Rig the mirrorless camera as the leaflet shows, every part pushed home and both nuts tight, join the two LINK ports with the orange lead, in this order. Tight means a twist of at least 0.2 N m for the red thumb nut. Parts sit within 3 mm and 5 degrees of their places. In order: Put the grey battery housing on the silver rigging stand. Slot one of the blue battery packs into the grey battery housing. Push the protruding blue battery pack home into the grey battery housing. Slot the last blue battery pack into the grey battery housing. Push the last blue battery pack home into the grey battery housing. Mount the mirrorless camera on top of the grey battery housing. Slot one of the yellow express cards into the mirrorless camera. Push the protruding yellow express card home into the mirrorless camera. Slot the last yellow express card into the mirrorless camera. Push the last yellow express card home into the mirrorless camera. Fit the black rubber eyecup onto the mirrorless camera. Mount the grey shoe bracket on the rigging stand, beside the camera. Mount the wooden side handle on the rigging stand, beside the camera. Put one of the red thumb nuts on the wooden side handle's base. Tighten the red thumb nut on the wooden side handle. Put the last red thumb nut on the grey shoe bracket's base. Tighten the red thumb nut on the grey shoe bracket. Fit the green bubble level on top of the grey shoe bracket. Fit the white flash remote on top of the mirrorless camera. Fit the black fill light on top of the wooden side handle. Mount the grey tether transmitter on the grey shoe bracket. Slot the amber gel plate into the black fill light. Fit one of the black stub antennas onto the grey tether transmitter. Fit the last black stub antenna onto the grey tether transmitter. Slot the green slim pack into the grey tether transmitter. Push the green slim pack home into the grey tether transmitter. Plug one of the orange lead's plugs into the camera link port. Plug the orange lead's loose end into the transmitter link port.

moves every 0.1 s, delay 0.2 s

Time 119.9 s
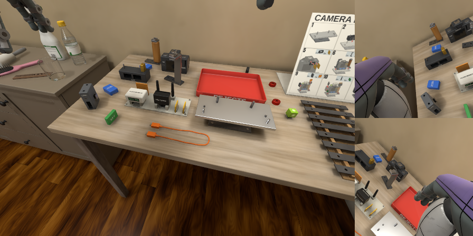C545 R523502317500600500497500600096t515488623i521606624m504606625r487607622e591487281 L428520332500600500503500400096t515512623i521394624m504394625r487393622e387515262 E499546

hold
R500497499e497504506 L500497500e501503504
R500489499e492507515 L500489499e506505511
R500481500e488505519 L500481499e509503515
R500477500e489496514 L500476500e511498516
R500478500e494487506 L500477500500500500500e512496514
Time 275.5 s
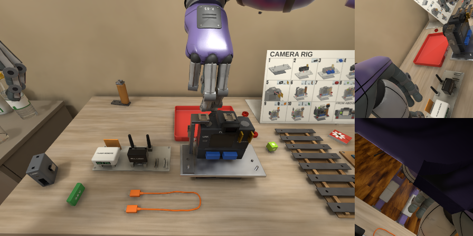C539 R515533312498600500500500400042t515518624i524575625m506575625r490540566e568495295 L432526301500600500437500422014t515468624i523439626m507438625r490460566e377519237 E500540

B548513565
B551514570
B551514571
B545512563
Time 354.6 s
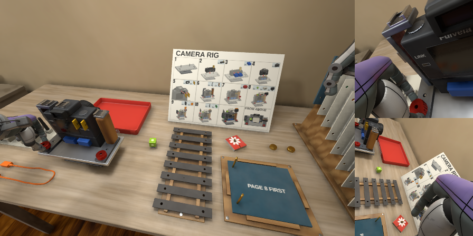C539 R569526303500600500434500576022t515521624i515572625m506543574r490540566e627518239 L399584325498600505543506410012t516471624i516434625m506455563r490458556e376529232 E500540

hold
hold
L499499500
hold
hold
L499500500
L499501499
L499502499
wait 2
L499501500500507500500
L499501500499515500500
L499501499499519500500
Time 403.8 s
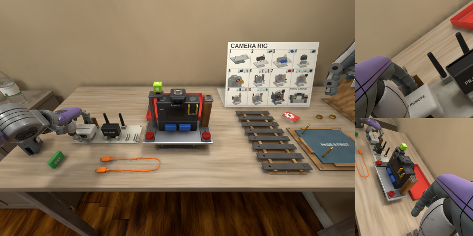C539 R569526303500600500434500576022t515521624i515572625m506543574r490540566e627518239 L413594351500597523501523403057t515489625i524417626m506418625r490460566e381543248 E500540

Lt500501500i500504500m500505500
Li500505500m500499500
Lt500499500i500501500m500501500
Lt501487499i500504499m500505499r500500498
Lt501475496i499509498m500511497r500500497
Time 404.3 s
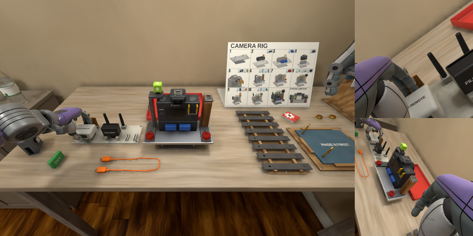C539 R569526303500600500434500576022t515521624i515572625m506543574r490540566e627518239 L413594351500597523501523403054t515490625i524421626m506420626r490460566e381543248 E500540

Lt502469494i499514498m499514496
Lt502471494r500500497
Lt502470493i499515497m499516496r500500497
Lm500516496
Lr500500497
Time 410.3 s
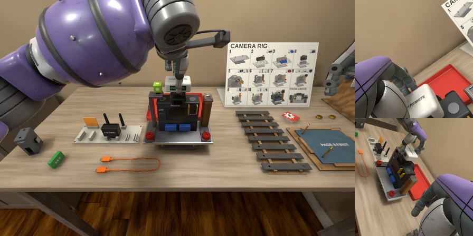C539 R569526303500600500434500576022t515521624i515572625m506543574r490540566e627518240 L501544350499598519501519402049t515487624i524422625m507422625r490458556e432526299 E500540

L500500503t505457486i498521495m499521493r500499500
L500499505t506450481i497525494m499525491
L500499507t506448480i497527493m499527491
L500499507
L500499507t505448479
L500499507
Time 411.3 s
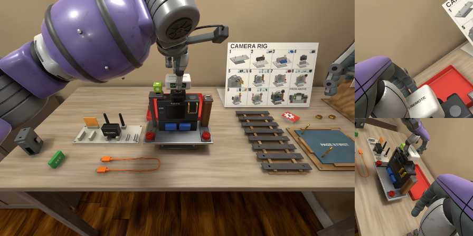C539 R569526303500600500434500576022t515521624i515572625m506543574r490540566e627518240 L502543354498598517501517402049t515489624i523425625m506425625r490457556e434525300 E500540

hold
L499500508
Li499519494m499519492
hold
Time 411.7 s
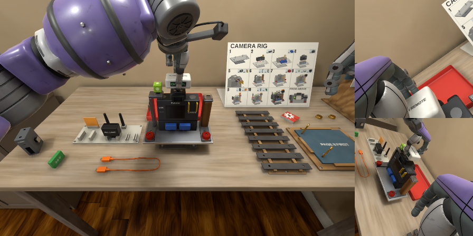C539 R569526303500600500434500576022t515521624i515572625m506543574r490540566e627518240 L502543355498599516501516401049t515491624i523427625m506427625r490457556e434524300 E500540

hold
L499500508
L499500509
L499500511i498522493m500522490
L499500511
hold
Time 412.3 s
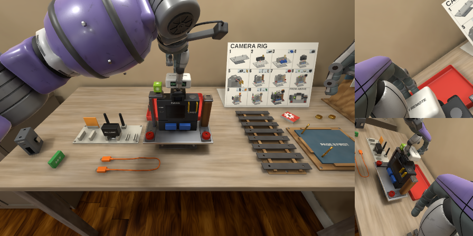C539 R569526303500600500434500576022t515521624i515572625m506543574r490540566e627518240 L502543355498599516501516401049t515492624i524428625m506428625r490457556e435524300 E500540

L499500510
hold
hold
L499500505503500500500t504453490i498514496m499514494
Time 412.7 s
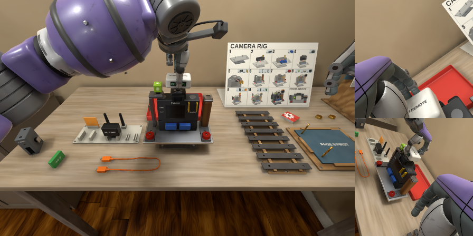C539 R569526303500600500434500576022t515521624i515572625m506543574r490540566e627518240 L502543356498599516501516401049t515494624i524431625m507430624r490457556e435524300 E500540

L500500501501500500500t501483499i499505499m499505498
L500500500t500501500i500499500m500499500
L500500499502500500500t500501500
L500501496t500501500i500498500m501498500
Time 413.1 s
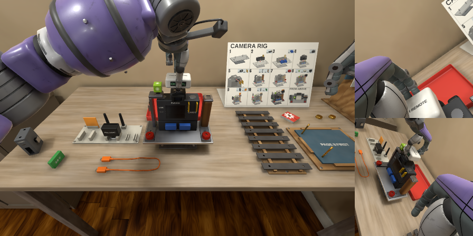C539 R569526303500600500434500576022t515521624i515572625m506543574r490540566e627518240 L502543355498599514501514401050t515495624i524430625m507430625r490457556e435523300 E500540

L500502494502500500500t500501500i500497500m500497500
L499502493502500499500t500501499i500493500m500493500r500501501
L499502494502500499500i500488500m499488500r500502505
L499501494502500500500t500499500i500487500m499487500r500503507
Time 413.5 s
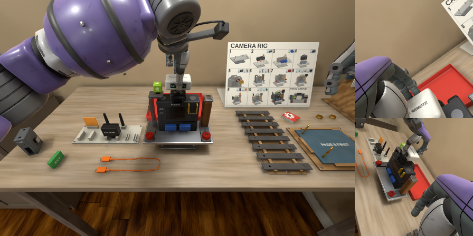C539 R569526303500600500434500576022t515521624i515572625m506543574r490540566e627518240 L502543353498599516501516401057t515499624i524427625m507427625r490457556e434524299 E500540

L500502494502500500500t500497501r500502506
Lt500496501r500501505
Lm500499501
L500500500t500497500
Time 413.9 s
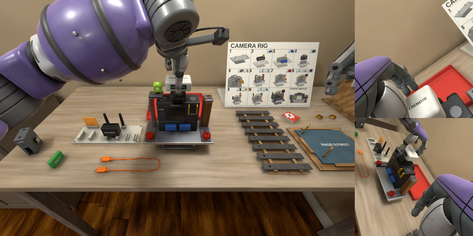C539 R569526303500600500434500576022t515521624i515572625m506543574r490540566e627518240 L501544351499598519501519402069t515497624i524414625m506413625r490460563e432525299 E500540

hold
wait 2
L500493500t500503500i500497500m500497499
L499486500
L493478500500504501500m500497500
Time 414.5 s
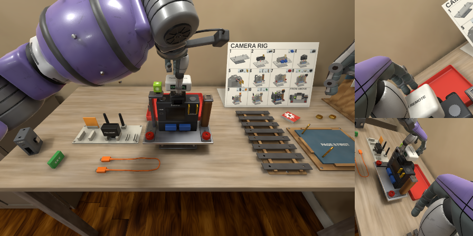C539 R569526303500600500434500576022t515521624i515572625m506543574r490540566e627518240 L501544351499598519501519402066t515494624i524413625m506413626r490460565e432525299 E500540

L484476500501510502500r500500501
L470483500502518503500e462495486
L459492500503525504500
L453498500503528505500
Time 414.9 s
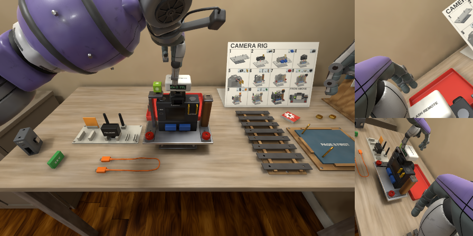C539 R569526303500600500434500576022t515521624i515572625m506543574r490540566e627518239 L497535351499598520491520402072t515497624i524410625m506409625r490460566e425522296 E500540

L453502499503528505500
L455506500502528505500
L457513500502528506500
L458523501501528507500
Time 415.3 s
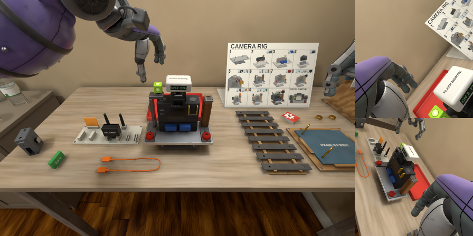C539 R569527303500600500434500576022t515521624i515572625m506543574r490540566e627518239 L479535351501597524453522414072t515497624i524410625m506409625r490460566e405527285 E500540

L460531500501528507500
L464537500501527507500
L466543500500526508500
L468544501500525508500
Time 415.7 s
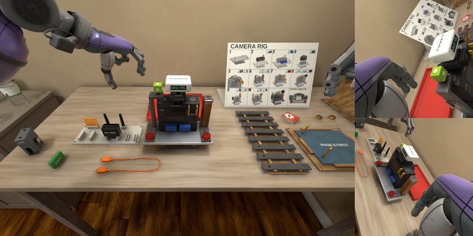C539 R569526303500600500434500576022t515521624i515572625m506543574r490540566e627518239 L462545351502597525422517440072t515497624i524410625m506409625r490460566e395534275 E500540

L468545501500525508500
L469544500500525508500
L470543500500524508500e502509500
L476541500501520506500e502508501
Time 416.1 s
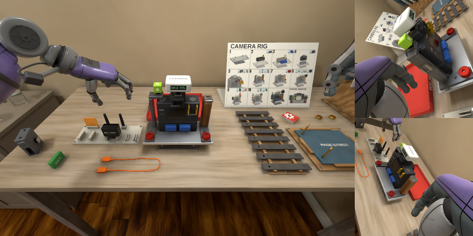C539 R569526303500600500434500576022t515521624i515572625m506543574r490540566e627518239 L448564351501597525404508472072t515497624i524410625m506409625r490460566e394541272 E500540

L482539500501515505500
L490529500500508503500
L496519500
L500508500
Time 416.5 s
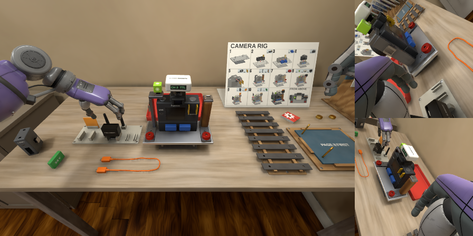C539 R569526303500600500434500576022t515521624i515572625m506543574r490540566e627518239 L439580350500597525400500497072t515497624i524410625m506409625r490460566e395544272 E500540

L500503500500500501500
hold
hold
L500505501
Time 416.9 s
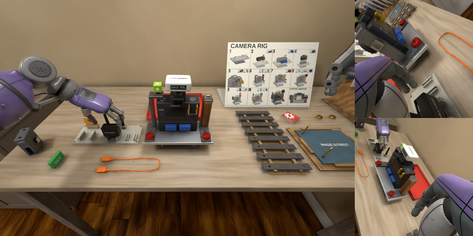C539 R569526303500600500434500576022t515521624i515572625m506543574r490540566e627518239 L438583350499597525400499499072t515497624i524410625m506409625r490460566e395545272 E500540

L500511501
L501518501
L501521501
L501520500
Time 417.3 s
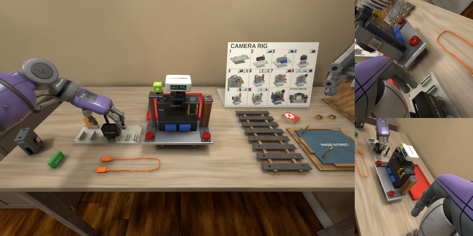C539 R569526303500600500434500576022t515521624i515572625m506543574r490540566e627518239 L438586351499597525400499498072t515497624i524410625m506409625r490460566e395547272 E500540

L500516500
L500512500
L500508500
L500504500
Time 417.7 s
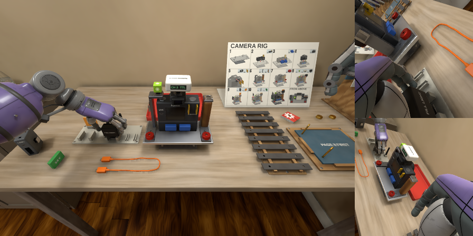C539 R569526303500600500434500576022t515521624i515572625m506543574r490540566e627518239 L439594351499597525400499498072t515497624i524410625m506409625r490460566e396550272 E500540

hold
hold
Lt500496500i500505500m500503500
Lt500494500i500507500m500505500
Lt500494500i500507500m500505500
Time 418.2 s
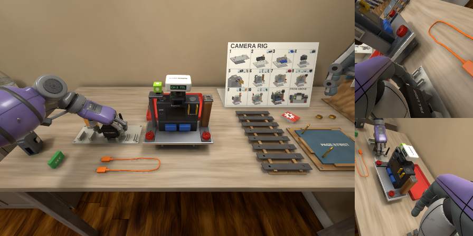C539 R569526303500600500434500576022t515521624i515572625m506543574r490540566e627518239 L439596351499597525400499498072t515497624i524410625m506409625r490460566e396550272 E500540

Lt500494500i500506500m500505500
Lt500495500i500506500m500505500
Lt500495500m500505500
Lt500501500i499500500m500505500
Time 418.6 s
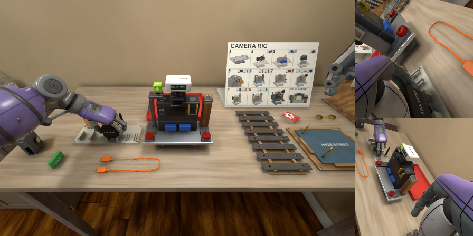C539 R569526303500600500434500576022t515521624i515572625m506543574r490540566e627518239 L439596351499597525400499498058t515490624i524418625m506416625r490460566e396550272 E500540

Lm500505500
Lt501494500i499503500m500502499r500500499
Lt501480498i499509499m500506498r500500497
Lt502470495i499514499m500511497
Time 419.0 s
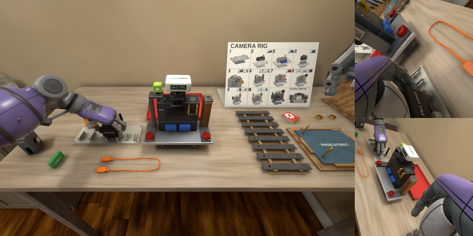C539 R569526303500600500434500576022t515521624i515572625m506543574r490540566e627518239 L439595351499597525400499498057t515491624i523419625m506420626r490460566e396550272 E500540

Lt502470494i499515498m500513497r500500497
Lt502470494i499516498m500515497r500500497
Lr500500497
Lr500500497
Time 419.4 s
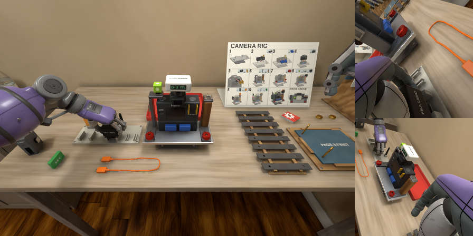C539 R569526303500600500434500576022t515521624i515572625m506543574r490540566e627518239 L439595351499597525400499498053t515487624i523420625m507420625r490460563e396550272 E500540

Lr500500497
hold
L500499500r500499498
L500493500
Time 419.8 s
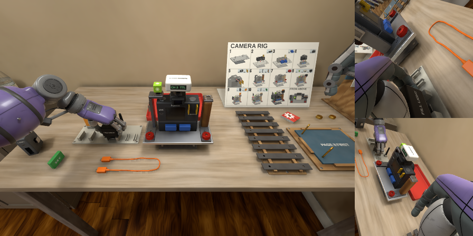C539 R569526303500600500434500576022t515521624i515572625m506543574r490540566e627518239 L439595351499597525400499498052t515488624i524421625m507420625r490460559e396550272 E500540

L501484500
L507473496r500499498
L516465491e495486499
L526462485e495486499
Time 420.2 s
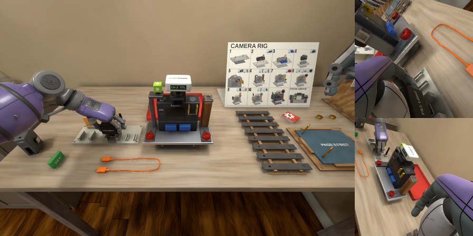C539 R569526303500600500434501576022t515521624i515572625m506543574r490540566e627518239 L440589350499597525400499498052t515488624i524421625m507420625r490459557e396548272 E500540

L533461481r500498499e496486500
L535462479e499488503
L536461479499500499500e502487506
L537461479
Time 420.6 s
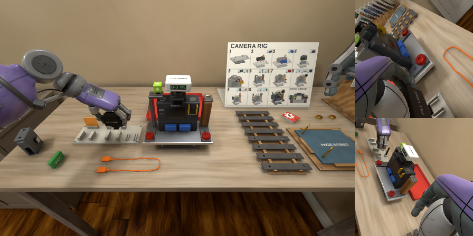C539 R569526303500600500434501576022t515521624i515572625m506543574r490540566e627518239 L452574343498597525400499498052t515488624i524421625m507420625r490457555e394542272 E500540

L537462479
L536462479
L537462479
L540466483
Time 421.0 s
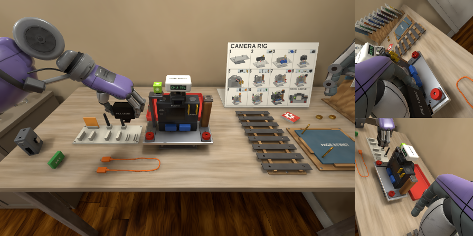C539 R569526303500600500434501576022t515521624i515572625m506543574r490540566e627518239 L467558335499597525400500498052t515488624i524421625m507420625r490456555e397537276 E500540

L545471488e525484524
L551480496499500499500e532485527
L554490503e535489526
L555498510
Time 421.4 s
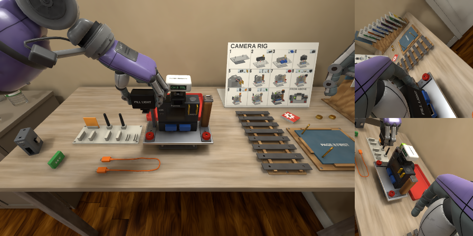C539 R569526303500600500434501576022t515521624i515572625m506543574r490540566e627518240 L486546330499597524400500498052t515488624i524421625m507420625r490456555e406531286 E500540

L553505514
L553508517500501499500
L553509519
L548509521500500499500
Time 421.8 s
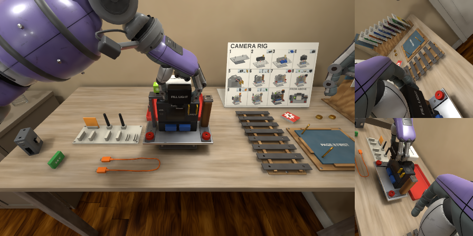C539 R569526303500600500434501576022t515521624i515572625m506543574r490540566e627518239 L508547335500597523400500498052t515488624i524421625m507420625r490456555e425529296 E500540

L542508522
L525505520
L509502516e512495502
L500500510e502497500
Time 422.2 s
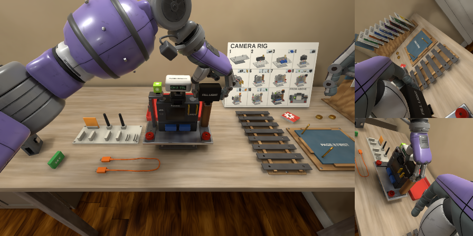C539 R569526303500600500434501576022t515521624i515572625m506543574r490540566e627518239 L525550343500597522400500498052t515488624i524421625m507420625r490456555e441529301 E500540

hold
hold
hold
L500501501500500501500
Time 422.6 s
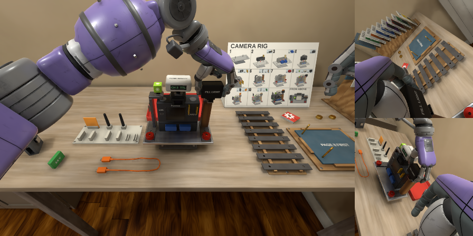C539 R569526303500600500434500576022t515521624i515572625m506543574r490540566e627518239 L525550346501597523400501498052t515488624i524421625m507420625r490456555e442528301 E500540

L500502502500499502500
L500502503
L500500503
L500500504
L500500503
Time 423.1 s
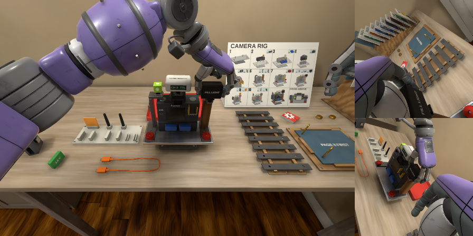C539 R569526303500600500434500576022t515521624i515572625m506543574r490540566e627518239 L525550347499597523400499498052t515488624i524421625m507420625r490456555e443527301 E500540

L500501502
L500501502
L500502502
hold
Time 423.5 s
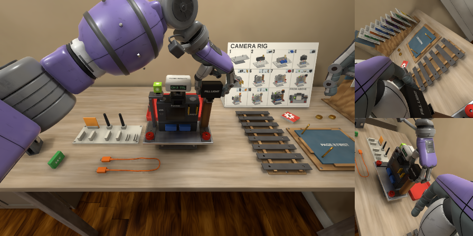C539 R569526303500600500434500576022t515521624i515572625m506543574r490540566e627518240 L525550348499597523400499498052t515488624i524421625m507420625r490456555e444527301 E500540

L500501500
L500502500
L500501501
L500500502
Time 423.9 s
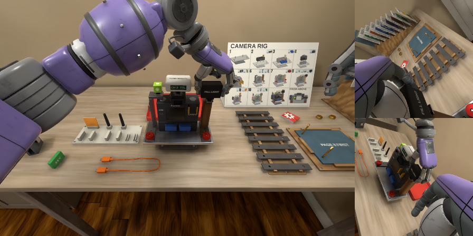C539 R569526303500600500434500576022t515521624i515572625m506543574r490540566e627518240 L525551348499597523400499498052t515488624i524421625m507420625r490456555e444528301 E500540

L500500503
hold
hold
hold
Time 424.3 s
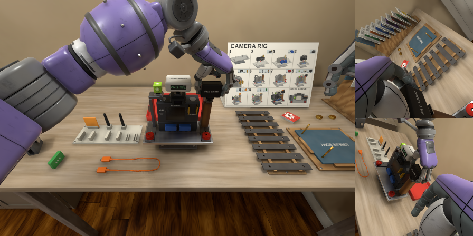C539 R569526303500600500434500576022t515521624i515572625m506543574r490540566e627518239 L525551349499597523400499498052t515488624i524421625m507420625r490456555e444527301 E500540

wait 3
L500501500
hold
hold
L500501504t505457487i498522495m498521494r500501501
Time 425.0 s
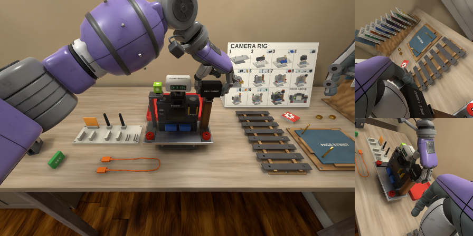C539 R569526303500600500434500576022t515521624i515572625m506543574r490540566e627518239 L525551349499597523400499498052t515488624i524421625m507420625r490456555e444528301 E500540

L500501508t506450482i498526494m498524492
L500501509502500500500t506448481i498528493m499526492
L500501507505500500500i498529493
L500501506507500500500
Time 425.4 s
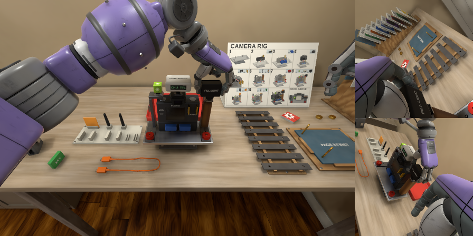C539 R569526303500600500434500576022t515521624i515572625m506543574r490540566e627518240 L525551351499597523400499498052t516487624i524421625m506421625r490457556e445527302 E500540

L500501506508500500500
L500501508508500500500
L500502510507500500500
L500502509505499500500t502448480i496528493m498525491
